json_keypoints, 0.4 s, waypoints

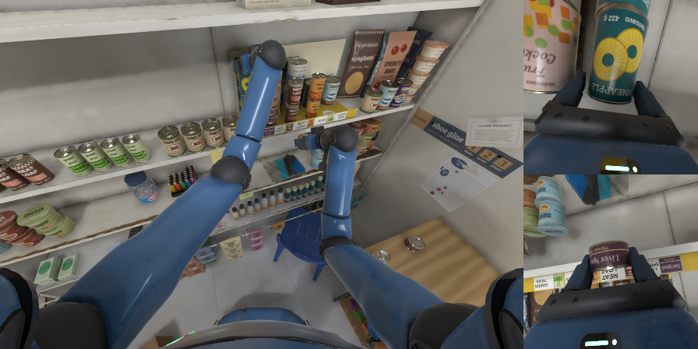R 683 -171 401, 75 24 -62, -31 95 0, 64. L 838 49 616, 87 33 -37, -35 94 0, 85. Base. Head 0 49. Camera 109 0 856, 66 0 -75, 0 -100 0
{"right": {"points": [592.7, -200.4, 474.7, 695.5, -211.0, 400.7, 669.8, -131.5, 400.9]}, "left": {"points": [733.4, 10.1, 660.6, 819.3, 98.4, 616.0, 856.2, -0.1, 616.2]}, "base": [0.0, 0.0, 0.000], "head": [0.001, 0.851]}

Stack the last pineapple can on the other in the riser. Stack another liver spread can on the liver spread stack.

{"right": {"points": [592.6, -200.6, 475.1, 693.9, -206.7, 401.2, 671.2, -136.1, 401.4]}, "left": {"points": [651.3, -20.4, 677.0, 737.3, 67.9, 632.7, 774.3, -30.6, 632.8]}, "base": [0.1, 0.0, 0.000]}
